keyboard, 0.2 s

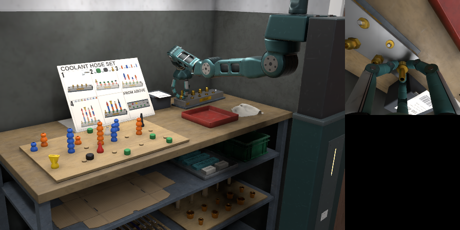R 61 486 1841, 1 100 1, -57 1 -82, 21, tips 0 -19 153, 16 9 152, -16 10 152. Base. Camera 548, 1 31 95, 100 -2 0

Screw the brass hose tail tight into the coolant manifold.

> q1 x13 thumb 0 -24 12 index 26 15 17 middle -26 15 16
